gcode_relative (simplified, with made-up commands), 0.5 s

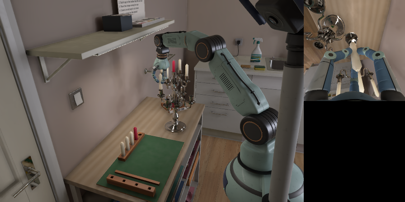R 538 -362 306, 11 -9 -99, 81 -57 14, 16, tips 0 -15 147, 14 8 147, -14 8 147. Base. Camera 82 816 775, 37 -82 -43, -92 -39 -4

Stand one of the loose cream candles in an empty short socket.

G91 G1 X-0.5 Y2.4 Z-9.6 A0.0 B-0.6 C0.0 S0.3
M100 (thumb) 0.0 1.4 -0.7
M100 (index) -1.3 -0.2 -0.9
